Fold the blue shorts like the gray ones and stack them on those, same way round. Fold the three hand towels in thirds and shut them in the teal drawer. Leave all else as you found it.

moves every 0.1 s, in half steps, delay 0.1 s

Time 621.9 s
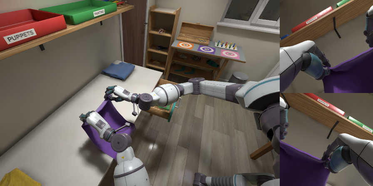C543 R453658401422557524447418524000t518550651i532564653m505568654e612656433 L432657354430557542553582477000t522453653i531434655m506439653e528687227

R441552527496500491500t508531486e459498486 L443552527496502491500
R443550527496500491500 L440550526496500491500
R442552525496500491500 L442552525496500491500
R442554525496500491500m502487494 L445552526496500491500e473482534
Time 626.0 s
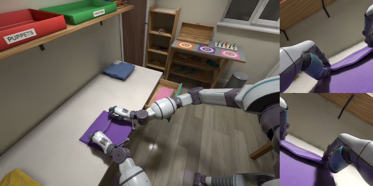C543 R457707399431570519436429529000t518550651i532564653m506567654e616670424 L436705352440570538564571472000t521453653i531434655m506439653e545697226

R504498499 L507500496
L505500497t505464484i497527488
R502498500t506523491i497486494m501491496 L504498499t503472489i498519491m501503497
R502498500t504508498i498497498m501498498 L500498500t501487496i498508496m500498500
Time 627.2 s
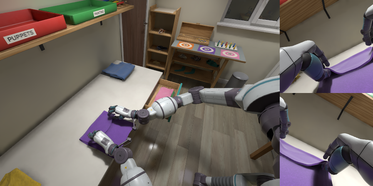C543 R459704397431570520436429529014t522541653i530575655m506575654e620670425 L439702351439569539564572472012t521459653i529426654m506426654e546697222

R541482483502500508500t500495500i500505500m500505500e532500511 L539482482502500508500t500505500i500495500m500494500
R548482479505500511500t500499500i500501500m500501500e541506506 L546484478504500509500t500501500i500499500m500498500
R558480477505500513500t500496500i500504500m500504500e548508502 L551478475507500513500t500504500i500496500m500496500
R563476473505500513500t500499500i500501500m500501500 L559476471508500515500t500501500i500499500m500499500
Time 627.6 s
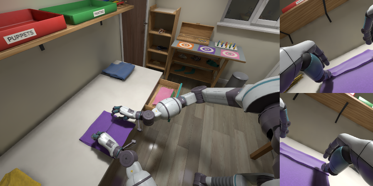C543 R467701394428566521439425528020t522537653i530579654m506579654e625670427 L446699347437566540561575473020t521462653i530422654m506422654e551700218

R568480474505500513500t500495500i500505500m500504500 L562484468505500513500t500505500i500495500m500496500e569520470
R567488473508500515500t500499500i500501500m500501500 L564490469505500513500t500501500i500499500m500499500e571520472
R567498473508500516500t500496500i500504500m500504500 L564496467506498517500t500504500i500496500m500496500e587524478
R569506472509500518500t500499500i500501500m500501500 L568506468507498519500t500501500i500499500m500499500e608526487
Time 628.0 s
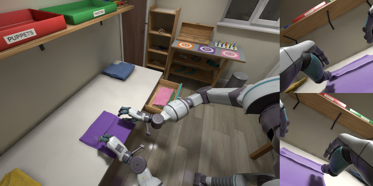C543 R482695388421557524448418523026t521534653i530582654m506582654e639672427 L461694340430557543553582477026t521465653i530419654m506419654e570705211

R571510472509500518500t500495500i500504500m500504500 L570510466509500520500t500505500i500496500m500495500e618524493
R571510472509502520500t500499500i500501500m500501500 L570510468509500520500t500502500i500499500m500499500e613518492
R563514473507502521500t500496500i500504500m500504500 L560516470509498518500t500505500i500496500m500496500e587508486
R552516476507500519500t500494500i500506500m500506500 L549518475509498518500t500506500i500494500m500494500e549498475
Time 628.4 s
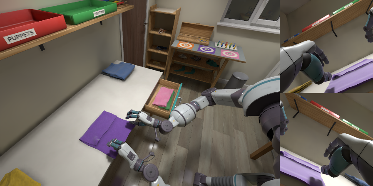C543 R497696382414544527460410518033t521531653i530585654m506585654e650675424 L475695333423544546541590482033t521469653i530416654m506415654e591708208

R537520484508500516500t500490500i500510500m500510500 L537520482508500516500t500509500i500490500m500490500e514490465
R530528486508500515500t500490500i500509500m500509500 L530526486506500515500t500509500i500491500m500491500e493488463
R524532490505500513500 L522532488505500513500i500494500m500494500e479488468
R523540492505500511500t500497500 L518540491505500513500e477490475
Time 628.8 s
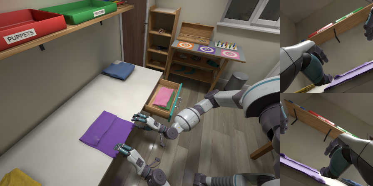C543 R505700379410533529470406513053t521522653i530595655m506595654e653677422 L482699329418533548530594487052t521478653i530406655m506405655e592706200

R516546496505500511500 L513544495505500513500
R510546498505502511500 L509544496505500511500
R504532499 L503532497
R501512498500500502500 L500512500500500502500
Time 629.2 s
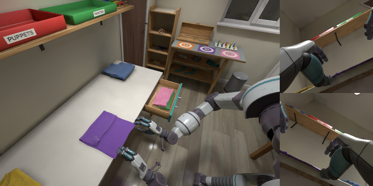C543 R508708378408525530477403511056t521520653i530596654m506596654e653680419 L485706328416525549523597491055t521480653i530404655m506404655e588705198

hold
R502500500500500500500
R499502502 L498504500
R491516504502500501500 L491516504500500502500
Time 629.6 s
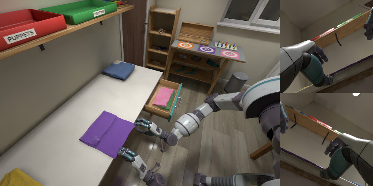C543 R508709378408524530478403510056t521520653i530596654m506596654e653681418 L485708328416524549522597491055t521480653i530404655m506404655e587705198

R484530508503500505500 L485530508501500506500
R480536511502500508500e472514487 L480534511501502506500
R476532512501500506500 L477530514501502506500
R472526513503500503500 L472522513501500504500
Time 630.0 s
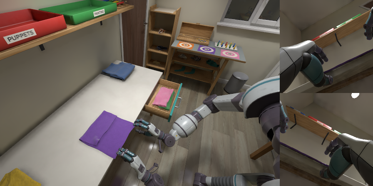C543 R505714379407520530481402509056t521520653i530596654m506596654e649683416 L482713330416521549519598492055t521480653i530404655m506404655e582705200

R470520514 L471518516
R470516514500500502500 L471516516500500502500
R474514513500500502500 L472514513
R481514507 L482514509
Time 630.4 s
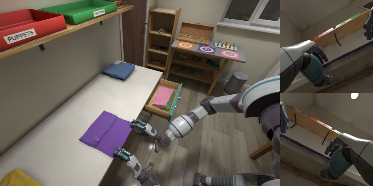C543 R499719383406517530484402507056t521520653i530596654m506596654e642686413 L476717333415518550516598493055t521480653i530404655m506404655e575705207

R489512505 L489512505
R494508501 L497508503
R498502500
hold
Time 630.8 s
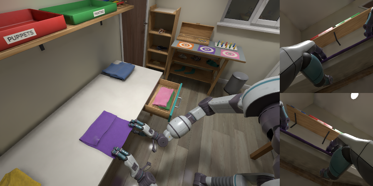C543 R496721383406517530484402507056t521520653i530596654m506596654e641686412 L473719334415518550516598493055t521480653i530404655m506404655e574705208

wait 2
R500502500
L500502500
R500504500
L500502500
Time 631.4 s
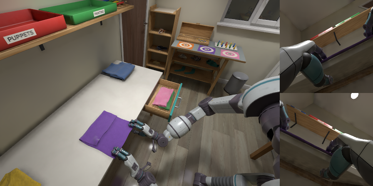C543 R496721383406517530484402507056t521520653i530597654m506597654e641686412 L473719334415518550516598492055t521480653i530404655m506404655e574705208

hold
L500502500
R500502500
R500504500m500498500 L500502500
Ri499498500
L498502500
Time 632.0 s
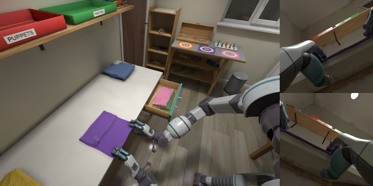C543 R496721383406517530484402507057t521520653i530597655m506598655e641687412 L474720334415518550516598492056t521480653i530404655m506403655e574705208

Rm500497500 L498502500
hold
Ri500497500 L500502500
Rm500496500
Lm501502500
Ri501497500m500496499
hold
Lm500502499
Li500502500
R504502499 L504502499
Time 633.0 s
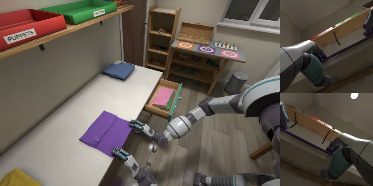C543 R496721383406517530484401507056t521520653i530597655m506597655e641687412 L473720334415518550516598492057t521480653i530403655m506403654e574705208

R507502496 L509502496
R511504495m501496499 L513502495m500503500
R511504495 L515502494
R513502495i499497499 L515502494m499503500
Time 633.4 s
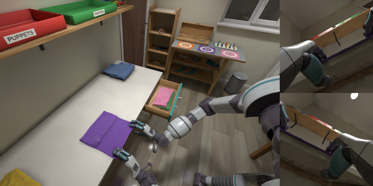C543 R498721383406517530484402507056t521520653i530597655m506597655e642686412 L476720333415518550516598492056t521480653i530403655m506403655e575705207

R511502495 L513502495
R507504496i499497499 L507502496i500503500
Rm499496499 L504502499
Lm500504499
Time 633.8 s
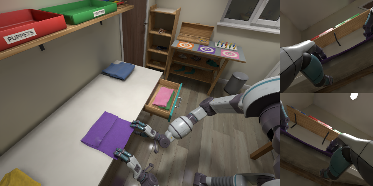C543 R500721382406517530484402507056t521520653i529596654m507597654e643686412 L477720332415518550516598492057t521480653i530403655m505403655e576705206

hold
Lm501504499
R499500502i501496500 L499498502
R493496504i501497500 L493494504i500503499m501503499
R491494504i501500501m500499500 L491492504t501498500i500502500m500501500
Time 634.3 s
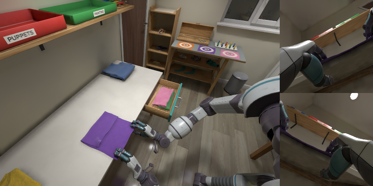C543 R499721382406517530484402507054t521520653i530595654m506595654e643686412 L477719332415518550516598492055t521480653i530405655m506405654e576705206

R494494501t501508499i500497500m500498500 L493492504500500502500t501492499i500505499m500502500
R498494500t500502500i500499500m500499501 L499494502t500499500i500501500m500501500
R500494500t500502500i500498500m500500501 L500494502t500499500i500501500
R500494500t500510499i500492499m500496500 L502494500t500491499i500506500m500504500
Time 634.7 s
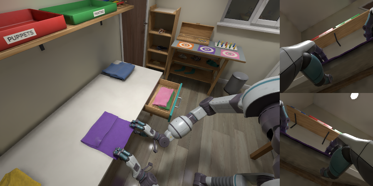C543 R498720382406518530484402507050t522523653i530593654m506594655e643686413 L476718333415517550515599493050t521477653i530408654m506406654e575705206

R502494500t500501500i500499500m500498500 L502494500t500499500i500501500m500501500
R504494499t500503500i500497500m500495500 L503494497t500497500i500503500m500504500
R506494499t500501501i500497501m500495500 L503494497t500498501i500503501m500504501
R506494499t500503500i500496500m500495500 L505494497t500497500i500504500m500504500
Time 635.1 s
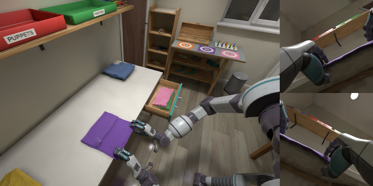C543 R499718382406517530484402507041t521527653i530589655m506589655e644686413 L477717333415517550515599493041t521472653i530411655m506410654e576705205

R505494497t500504500i500495500m500494500 L506494499t500497500i500505500m500505500
R507494496t500505500i500494500m500495500 L506494499t500496500i500506500m500505500
R507494496m500495500 L507494496m500505500
R505494497t500504500i500495500m500494500 L507494496t500497500i500505500m500505500
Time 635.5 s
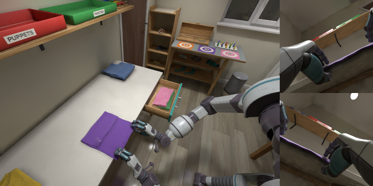C543 R500717382406518530484402507029t522533653i530582655m506583655e645685414 L478715332415517550515599493030t522468653i530418655m506416655e577705204

R505494497t500504500i500496500 L505496497t500496500i500504500m500505500
R506496499t500504500i500494500m500495500 L504496499i500505500m500505500
R504498499t500504500m500496500 L504498499t500496500i500504500m500505500
R504498499t499505500i500495500m500495500 L504498499t500496500i500505500m500505500
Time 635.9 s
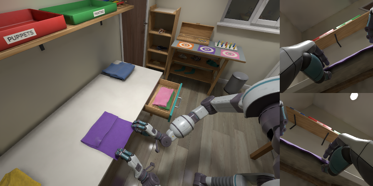C543 R501716381406517530484402507020t522537653i530577655m506577655e646685414 L479714332415517550515599493022t522464653i530423655m506421654e577705203

R504498499t499505500 L503498497t499496500m500505500
Rm500499499 Lt499496500
Rt501515495i499489496m500494497 Lt500496500
Rt503525491i499482493m501490496 Lt501495498i500505498m500502499
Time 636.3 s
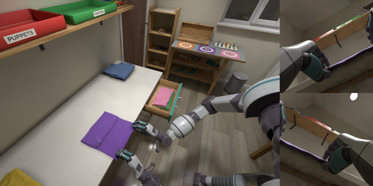C543 R502715381406517530484402507011t521542653i530573655m506574654e646685414 L480714331415517550515599493013t521460653i530427655m506427654e578705203

Rt504531486i499478490m501487495 Lt502485495i500513496m500506498
R502500500t504527487i500479491 L500500500t503473490i499520493m500510496
Rt504527488 Lt503470487i499521491m500511495
Ri500479491m500493497 L500500500
